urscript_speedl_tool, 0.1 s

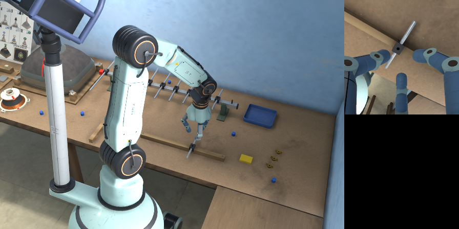R 98 1087 1082, -6 100 3, 93 7 -36, 38, tips 0 -27 146, 23 13 146, -24 14 146. Base. Camera 1915, 0 68 74, 100 0 0

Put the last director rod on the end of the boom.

speedl(in_tool([-0.029, -0.001, 0.095, 0.00, 0.00, 0.00]), a=5)
rq_move(186)
set_thumb([0.000, 0.000, 0.000])
set_index([0.000, 0.000, 0.000])
set_middle([0.000, 0.000, 0.000])
set_base([0.000, 0.000, 0.00])
